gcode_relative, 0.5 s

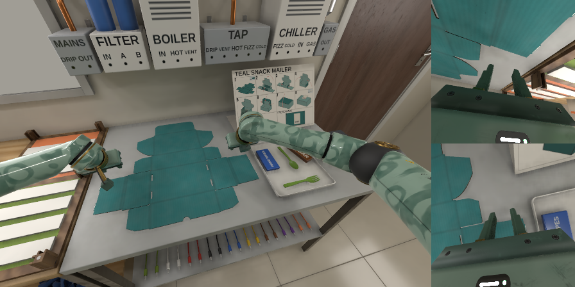R 657 -228 829, 52 -1 -86, 0 -100 1, 30. L 654 248 836, 52 8 -85, -15 99 0, 41. Base. Head -14 42. Camera 175 -20 1314, 72 -18 -67, -24 -97 0

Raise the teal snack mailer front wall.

T1 G91 G1 X5.1 Y0.9 Z-35.8 A-0.1 B-0.4 C0.0 S0.5
T2 G91 G1 X5.7 Y1.9 Z-35.6 A0.1 B0.4 C0.0 S1.1
